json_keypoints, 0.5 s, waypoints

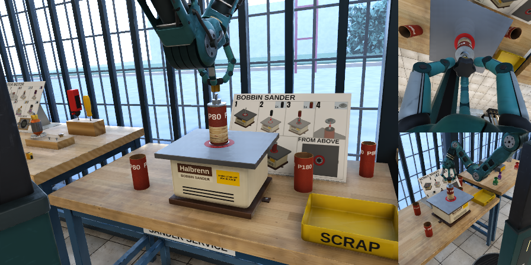R 485 212 1084, 1 0 -100, 13 -99 0, 43, tips 0 -30 152, 26 15 153, -25 14 152. Base. Camera -119 -387 1168, 64 72 -27, 73 -68 -8
{"arm": {"points": [484.8, 211.6, 1203.7, 481.3, 242.8, 1083.6, 489.5, 180.5, 1083.7], "thumb": [0.0, -30.4, 152.1], "index": [26.0, 15.0, 152.8], "middle": [-25.0, 14.4, 152.5]}, "base": [0.0, 0.0, 0.000]}

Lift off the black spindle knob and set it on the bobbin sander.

{"arm": {"points": [516.3, 156.5, 1213.7, 516.9, 180.1, 1093.6, 515.0, 132.4, 1093.7], "thumb": [0.0, -24.4, 150.1], "index": [16.0, 9.0, 148.8], "middle": [-16.1, 9.5, 149.5]}, "base": [0.0, 0.0, -0.001]}
